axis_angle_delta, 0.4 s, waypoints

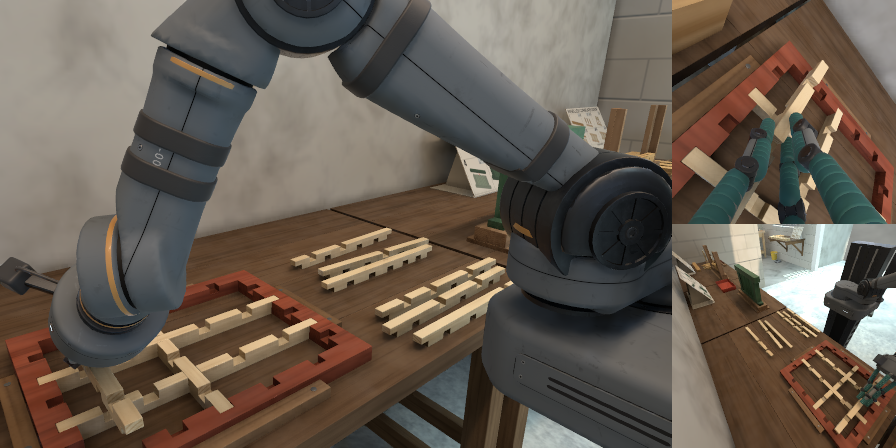R 518 457 71, 77 0 -63, 63 -1 77, 21. Base. Camera -52 563 397, 70 -64 -31, -67 -74 1

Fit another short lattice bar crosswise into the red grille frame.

position: 0.1 0.0 -0.6; rotation: 0.99 -0.02 -0.11 0.1; gripper: 0.9
base: 0.0 0.0 0.0
